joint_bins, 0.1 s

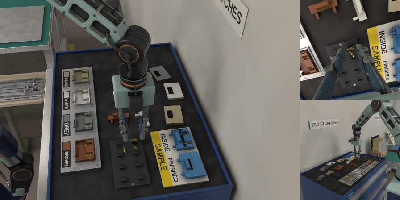R joints 26 40 1 85 -1 55 -114, 537 -240 50, 0 0 -100, 100 -1 0, 32. Torso joints 433. Camera 454 -837 716, 15 73 -67, 98 -18 2

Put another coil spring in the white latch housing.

128 129 128 128 128 127 128 59 128
